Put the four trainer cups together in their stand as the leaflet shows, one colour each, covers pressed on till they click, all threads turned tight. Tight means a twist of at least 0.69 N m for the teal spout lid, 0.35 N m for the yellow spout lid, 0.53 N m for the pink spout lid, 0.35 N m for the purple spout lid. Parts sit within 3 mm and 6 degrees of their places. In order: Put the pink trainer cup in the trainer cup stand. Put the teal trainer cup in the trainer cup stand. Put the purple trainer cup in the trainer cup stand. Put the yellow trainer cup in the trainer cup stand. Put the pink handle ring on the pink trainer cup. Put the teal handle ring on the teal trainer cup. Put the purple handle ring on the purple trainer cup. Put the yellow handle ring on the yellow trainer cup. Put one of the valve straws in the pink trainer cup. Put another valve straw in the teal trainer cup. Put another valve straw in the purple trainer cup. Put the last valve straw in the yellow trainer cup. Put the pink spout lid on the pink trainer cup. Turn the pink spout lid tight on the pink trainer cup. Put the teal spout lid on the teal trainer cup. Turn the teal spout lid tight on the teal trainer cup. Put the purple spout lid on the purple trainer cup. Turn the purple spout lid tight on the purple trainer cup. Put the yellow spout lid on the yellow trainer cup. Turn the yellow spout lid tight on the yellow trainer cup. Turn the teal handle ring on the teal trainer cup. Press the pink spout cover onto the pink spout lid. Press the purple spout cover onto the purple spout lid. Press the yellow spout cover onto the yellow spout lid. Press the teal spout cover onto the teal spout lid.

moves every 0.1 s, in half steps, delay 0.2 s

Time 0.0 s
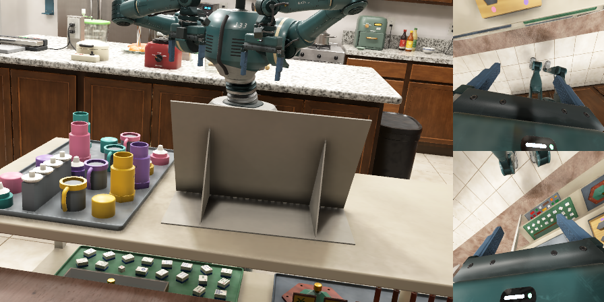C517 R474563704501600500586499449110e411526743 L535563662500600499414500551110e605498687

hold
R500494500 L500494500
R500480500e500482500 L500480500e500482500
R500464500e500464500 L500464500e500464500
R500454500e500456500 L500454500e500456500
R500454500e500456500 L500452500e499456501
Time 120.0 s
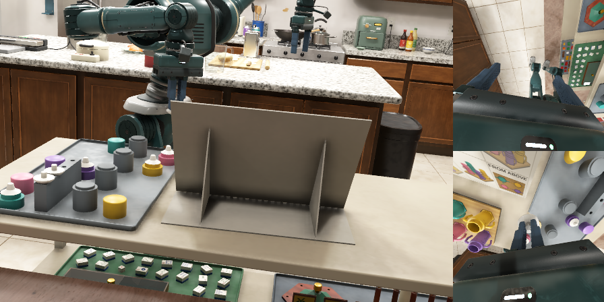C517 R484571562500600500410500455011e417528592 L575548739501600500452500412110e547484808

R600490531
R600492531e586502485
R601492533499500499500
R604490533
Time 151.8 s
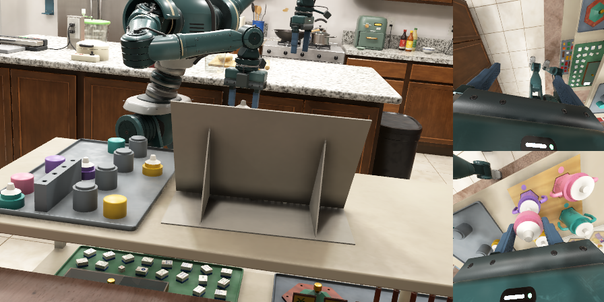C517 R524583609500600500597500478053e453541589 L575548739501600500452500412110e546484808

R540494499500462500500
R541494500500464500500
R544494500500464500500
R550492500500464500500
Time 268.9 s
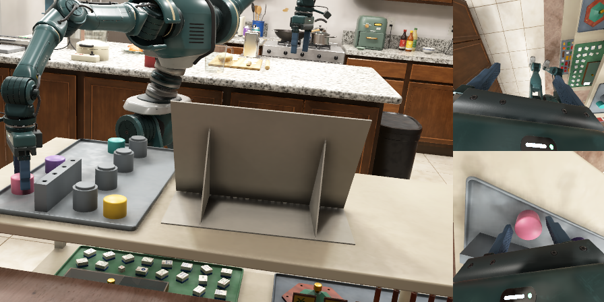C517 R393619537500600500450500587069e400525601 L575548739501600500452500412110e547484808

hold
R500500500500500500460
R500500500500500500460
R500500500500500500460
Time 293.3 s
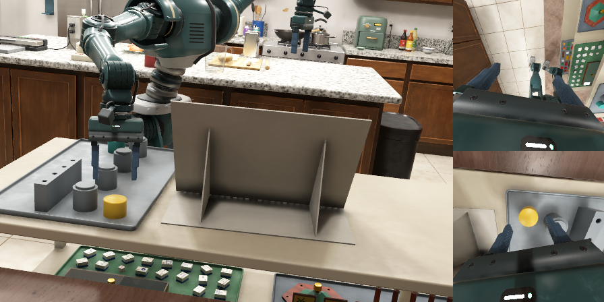C517 R452603513503599487401500483069e425535590 L575548739501600500452500412110e547484808

R503502500
hold
hold
hold
R501522501
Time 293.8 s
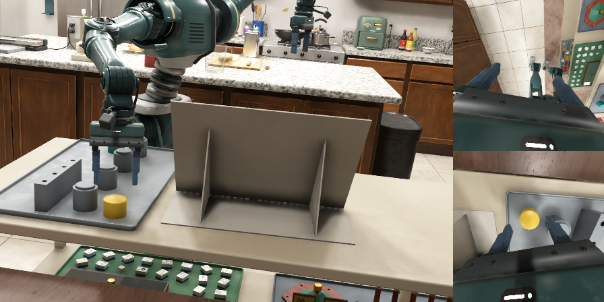C517 R452604513502599486401500483069e425535590 L575548739501600500452500412110e547484808

R500544503
R500556503
R500556500
R500544500
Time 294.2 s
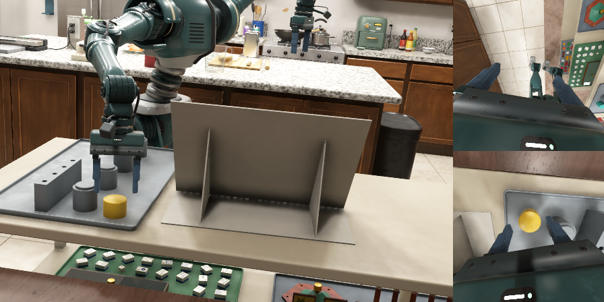C517 R452612514502599486401500483069e427538590 L575548739501600500452500412110e547484808

R500528500
R500512500
hold
hold
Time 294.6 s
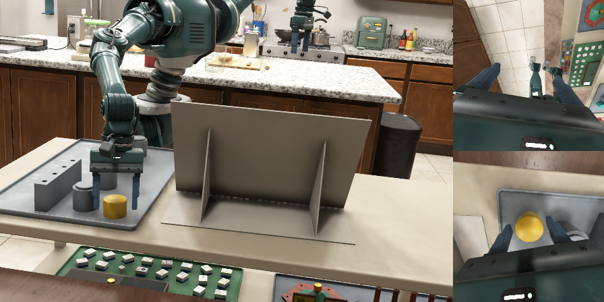C517 R452619514503599486401500483069e430542590 L575548739501600500452500412110e547484808

R500500500500500500460
R500500500500500500460
R500500500500500500460
R500500500500500500460
R500500500500500500490
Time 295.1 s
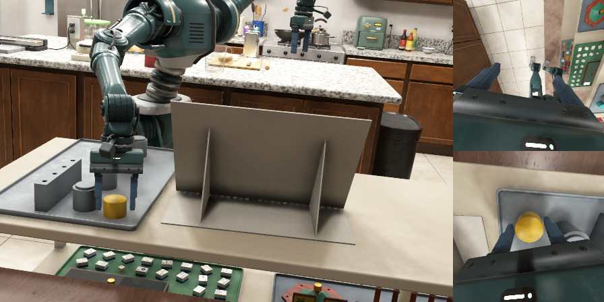C517 R452619514503599486401500483051e430542590 L575548739501600500452500412110e547484808

R500500500500500500490
R500500500500500500490
R500500500500500500490
R500500500500500500490
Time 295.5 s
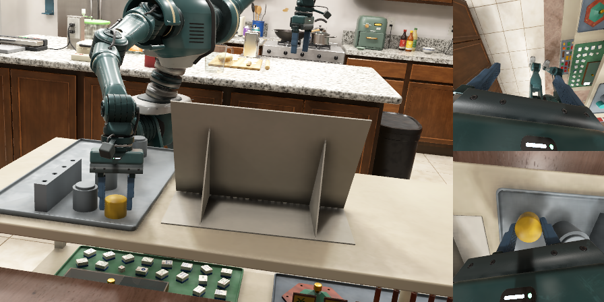C517 R452619514503599486401500483046e430542590 L575548739501600500452500412110e547484808

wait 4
R500476500
R500448500
R499422501
R497410506
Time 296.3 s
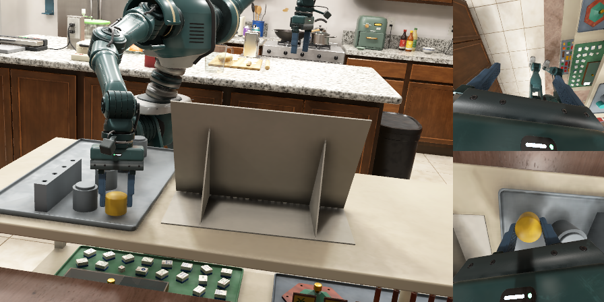C517 R452613514502599486401500483046e428539590 L575548739501600500452500412110e547484808

R492412526
R486422550
R481438573
R483454588503500500500e413460542
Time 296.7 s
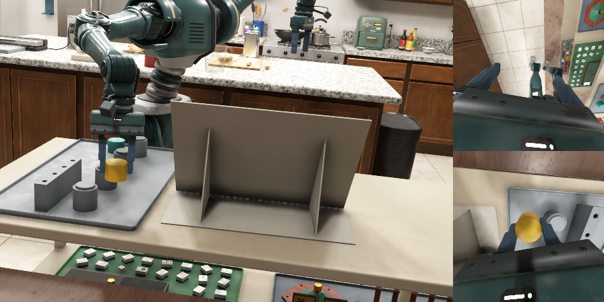C517 R451594519502599486401500483046e414529593 L575548739501600500452500412110e547484808

R493464595e426472543
R505468596
R517470596
R525470596
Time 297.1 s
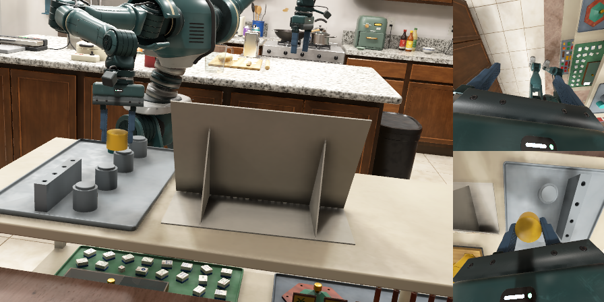C517 R449585539502599486401500483046e398522603 L575548739501600500452500412110e547483808

R536472592
R546474588
R559478580
R570482572
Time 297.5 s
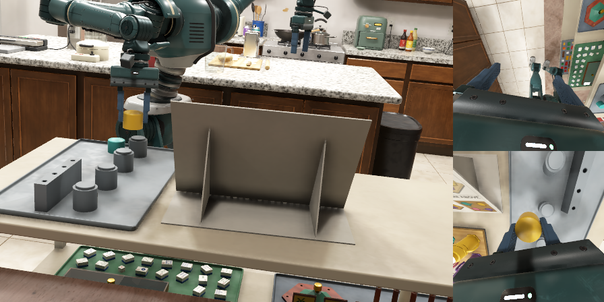C517 R456578560502599486401500483046e392519608 L575548739501600500452500412110e547483808

R584486560
R590488547
R594492537500500500500
R598494530
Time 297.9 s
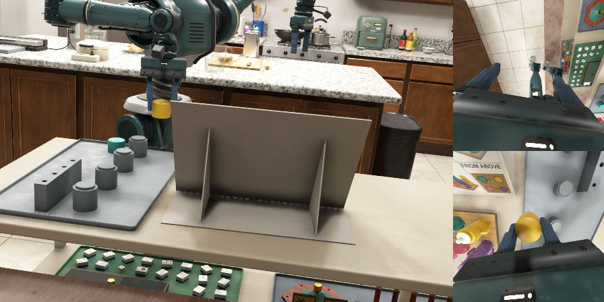C517 R474575573502599487401500483046e400522601 L575548739501600500452500412110e547483808

R600496526
R601496524
R601496524
R600498523e598522478
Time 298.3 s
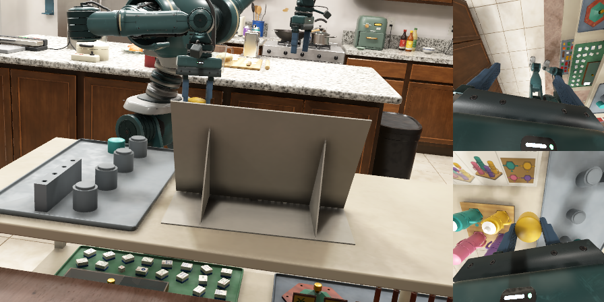C517 R496573579502599487401500483046e420530591 L575548739501600500452500412110e547483808

R595504522e596516486
R585512520e586514493
R558528514
R528536508
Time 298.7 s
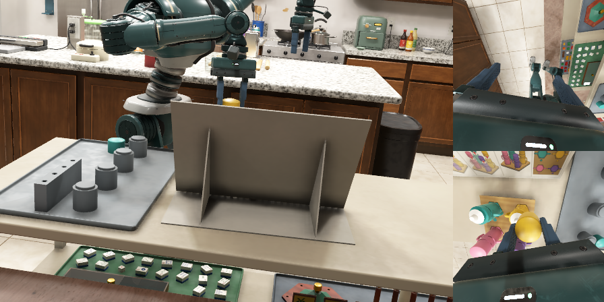C517 R517574584501599487401499483046e442534588 L575548739501600500452500412110e547484808

R509530503
R501518499
R499508499
hold
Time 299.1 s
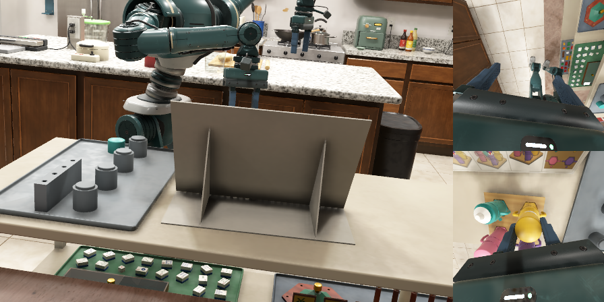C517 R521581585502599487401500483047e445536588 L575548739501600500452500412110e546484808

hold
R500500500
R500502500
R500506500499500499500
R499508499
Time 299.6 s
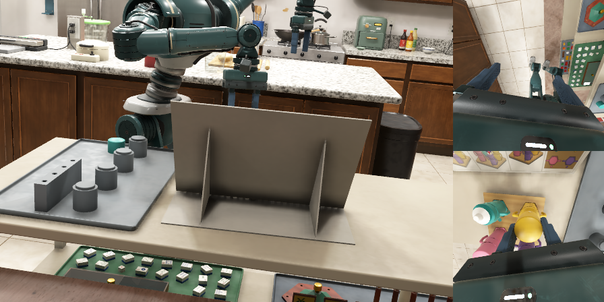C517 R521581585502599487401500483049e445536588 L575548739501600500452500412110e547484808

R499510499
R500510500
R500510500
R500510500
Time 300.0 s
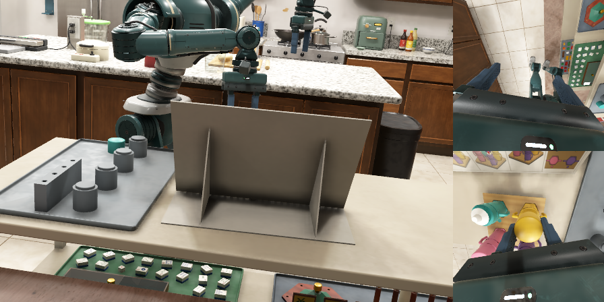C517 R520583585502599486401500483050e444537588 L575548739501600500452500412110e547484808

R500510500
R500510500
R500510500
R500510500
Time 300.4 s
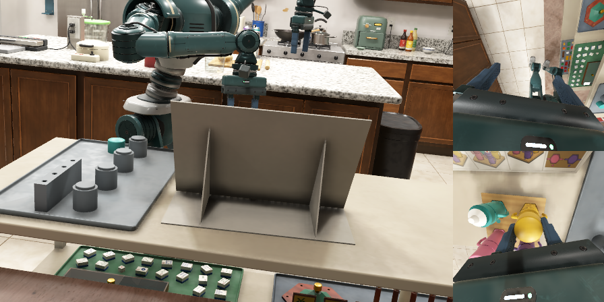C517 R520585585503599486401500483050e444537588 L575548739501600500452500412110e547484808

R500510500
R500510500
R500510500
R500510500
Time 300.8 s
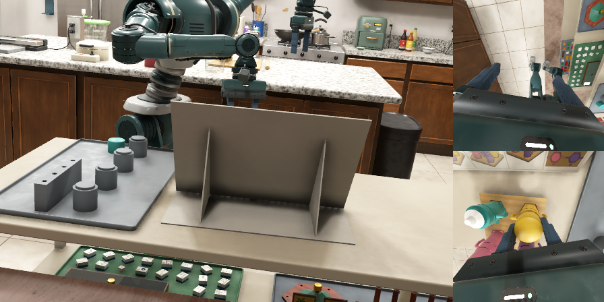C517 R520587585502599486401500483050e444538588 L575548739501600500452500412110e547484808

R500510500
R500514500
R500518500
R500522500
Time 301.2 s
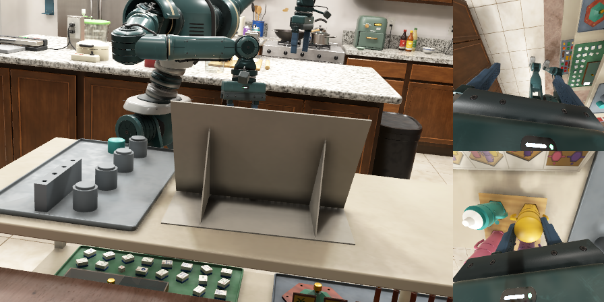C517 R520588585503599486401501483050e444538588 L575548740501600500452500412110e547484808

R500526500
R499530499
R499534499
R501502499
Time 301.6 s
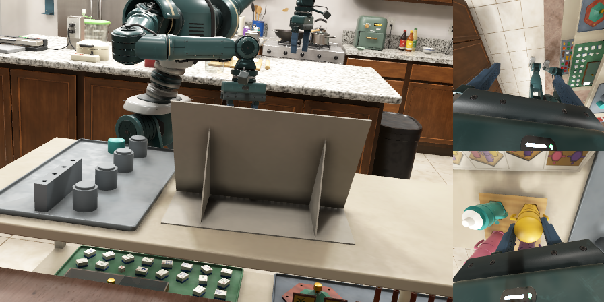C517 R520589585503599486401501483050e444539588 L575548740501600500452500412110e547484808

hold
hold
hold
hold
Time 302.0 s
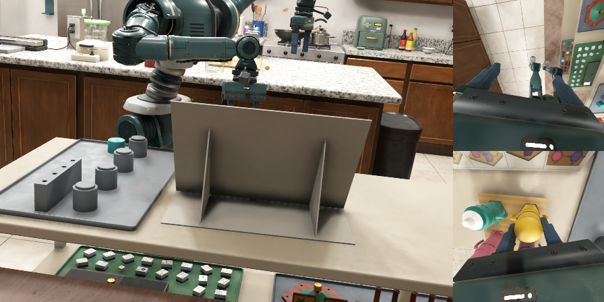C517 R521589585502599487401500483050e444539588 L575548739501600500452500412110e547484808

hold
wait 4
R500500500500500500514
hold
hold
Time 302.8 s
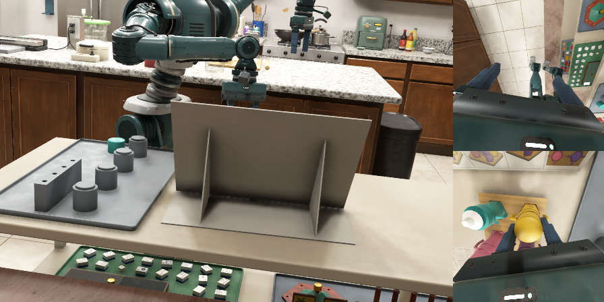C517 R521589585502599486401500483051e444539588 L575548739501600500452500412110e546484808

R500500500
hold
hold
R499476501507500501500
R497452506514500502500
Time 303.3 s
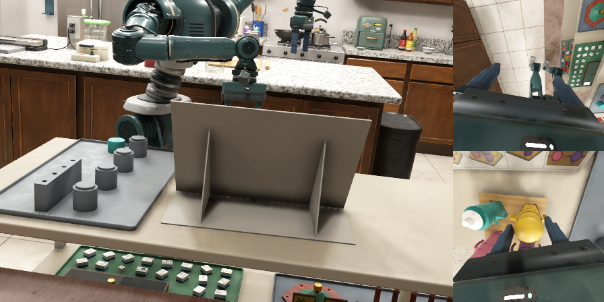C517 R521589585502599486401500483064e444539588 L575548739501600500452500412110e546484808

R497444506517500502500
R499450504517500502500
R501470501511500503500
hold
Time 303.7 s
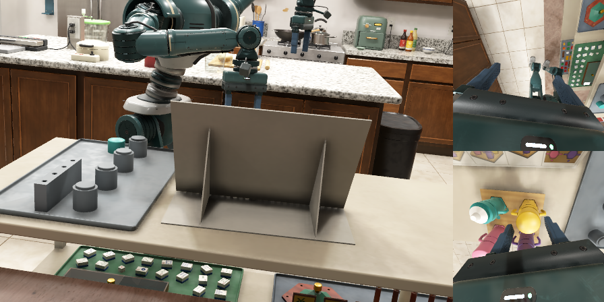C517 R520579586501600497401500483064e445536588 L575548739501600500452500412110e546484808

R500500500
hold
hold
B503503494
B508509483
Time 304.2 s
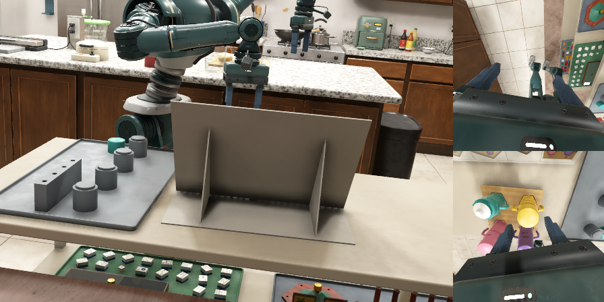C517 R520576586500600500401500483064e446536588 L575548739501600500452500412110e546484808

B514516471
B520521461
B525526453
B528529446
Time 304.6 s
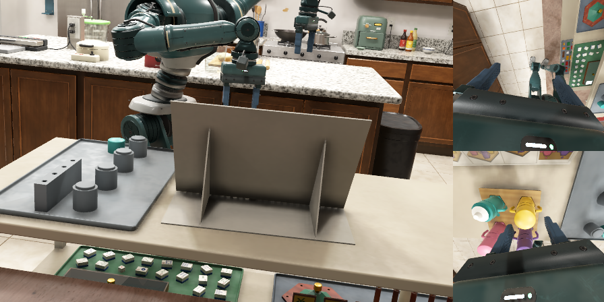C517 R517576585500600500401500489064e443536592 L582548734501600500447500415110e561484804

B530531441
B531532439
B531532439
B529530442
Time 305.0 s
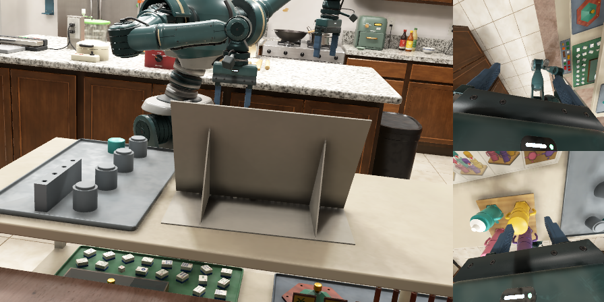C517 R511576582500600500400500506064e439536602 L600548718501600500433500426110e592484789

B527527448
B523524455
B518519463
B512513474
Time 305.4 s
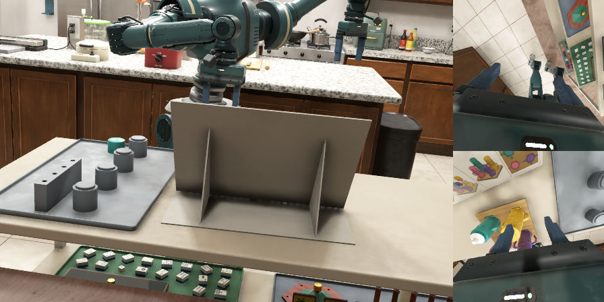C517 R504577580500600500403500524064e436536612 L615548699501600500421500438110e619484772

B507507486
hold
hold
hold
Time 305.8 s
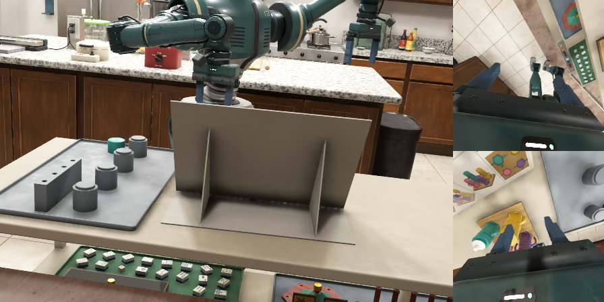C517 R501577580500600500405500530064e435536615 L620548690501600500417500444110e626484765

hold
hold
R481508512
R457516528500496500500
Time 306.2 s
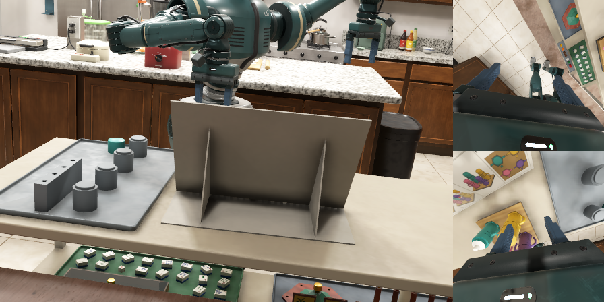C517 R501577580500600500405500530064e435536615 L620548691501600500417500444110e626484765

R436522541500490500500
R426524549500484500500
R424528552500480500500
R424528552503478500503
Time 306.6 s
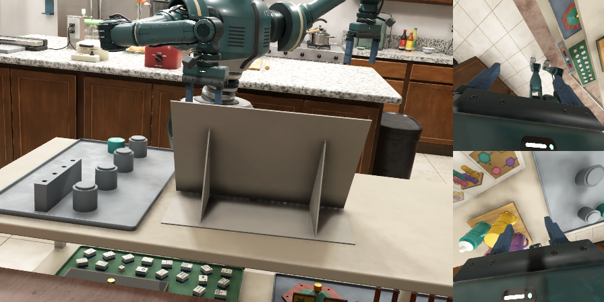C517 R490580586500600499403500525064e422534623 L620548691501600500417500444110e626484765

R421528552503476500500
R421528552500474500500
R422528553500474500500
R422528553501476501500
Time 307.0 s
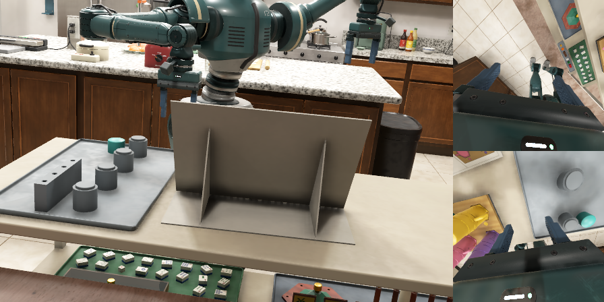C517 R473587598500600500400500507067e406526639 L620548691501600500417500444110e626484765

R422526550503476500500e462456577
R422526550501476499503e470456581
R422528550500476500500e475458581
R421528552501476501500
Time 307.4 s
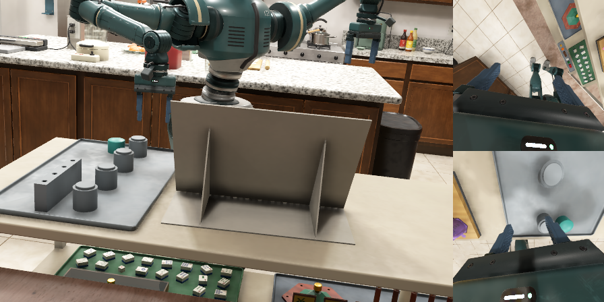C517 R455593609500600500401500488068e398516657 L620548691501600500417500444110e626484765

R422528550500480500500
R426528549500486500500
R444524538
R462520525500498500500
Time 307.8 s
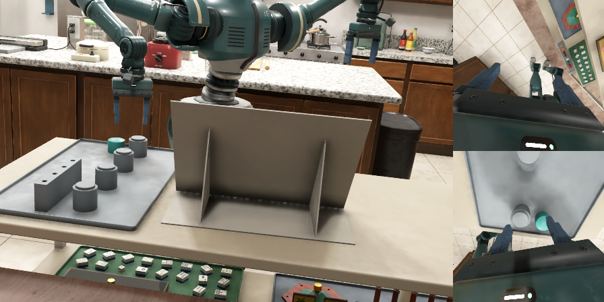C517 R438599621500600500404500472070e395507673 L620548691501600500417500444110e626484765

R481516512
R493514504
hold
hold
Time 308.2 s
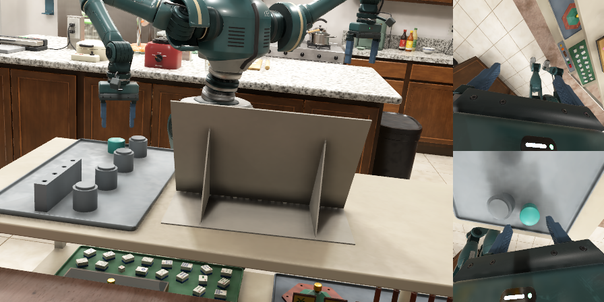C517 R431604625500600500405500470070e395505676 L620548691501600500417500444110e626484765

hold
R499522499e497514489
R496544499
R496556499
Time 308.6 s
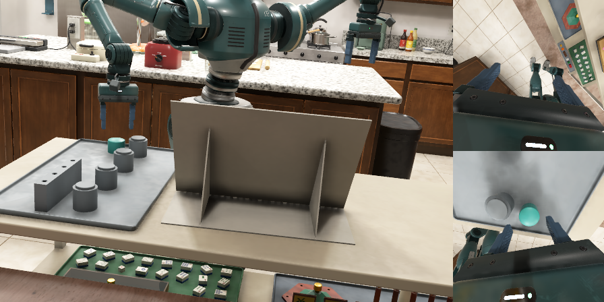C517 R430605625500600500405500470070e395506675 L620548691501600500417500444110e626484765

R499556501
R500544500
R500528500
R499514501
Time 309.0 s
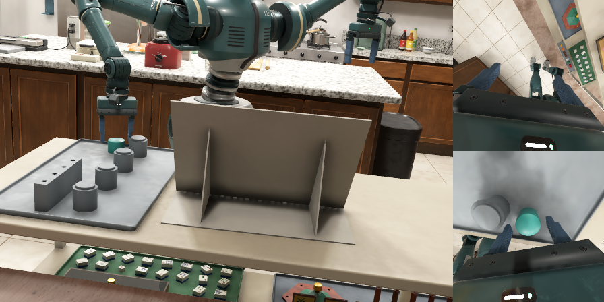C517 R430617625500600500405500470070e395510667 L620548691501600500417500444110e626484765

hold
hold
R500498500500500500460
R500498500500500500460
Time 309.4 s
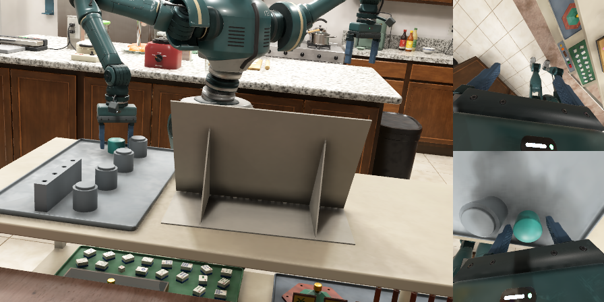C517 R430620625500600500405500470070e396511666 L620548691501600500417500444110e626484765

R500500500500500500460
R500500500500500500460
R500500500500500500460
R500500500500500500490
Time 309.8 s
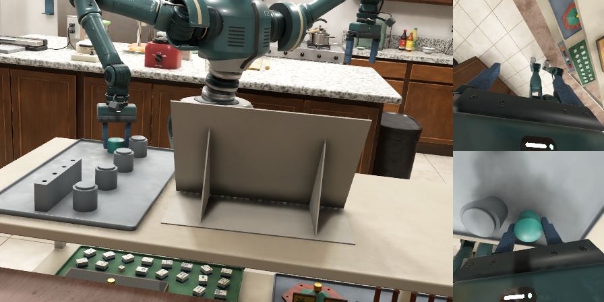C517 R430619625500600500405500470049e395511666 L620548691501600500417500444110e626484765

R500500500500500500490
R500500500500500500490
R500500500500500500490
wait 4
R501476499
R501448499
R500424500e496476554
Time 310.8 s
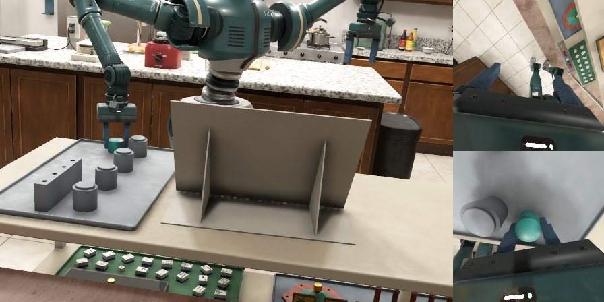C517 R430619625500600500405500470046e395510667 L620548691501600500417500444110e626484765

R504408498
R524408492
R545418485
R569440474
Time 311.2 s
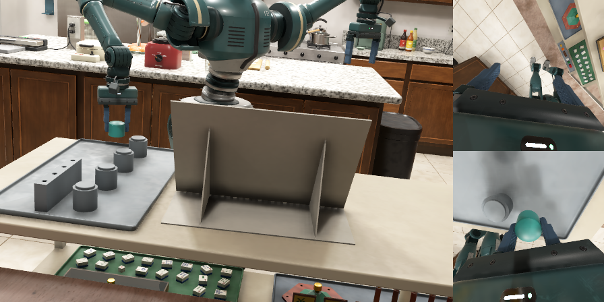C517 R431601625500600499404500470046e395504678 L620548691501600500417500444110e626484765

R585462468
R594474465e508542414
R597478465e512554406
R597478465500500500500
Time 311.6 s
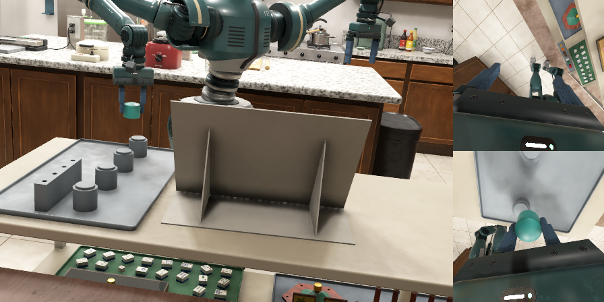C517 R447589619500600500405500470046e396509666 L620548691501600500417500444110e626484765

R595478464
R595480464
R597480465
R597480465
